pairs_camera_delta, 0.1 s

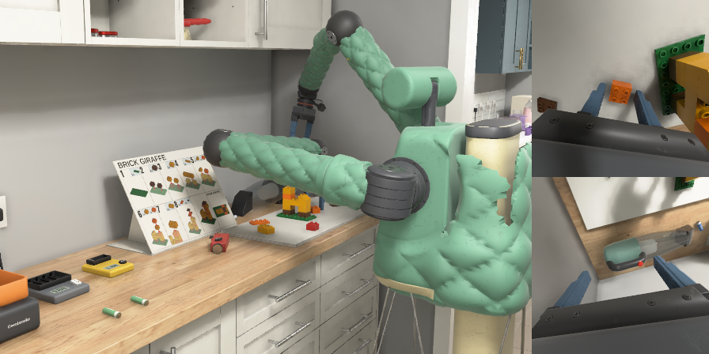R 132 -155 2643, -17 98 12, -52 1 -86, 110. L 176 110 2440, -1 98 18, -90 7 -43, 50. Camera 576, 0 -98 -18

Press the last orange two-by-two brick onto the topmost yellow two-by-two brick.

R: position x=+0 y=+0 z=-1 rotation rx=+0.0 ry=-0.1 rz=+0.1 | L: position x=+0 y=+2 z=+1 rotation rx=+0.1 ry=+0.0 rz=+0.0
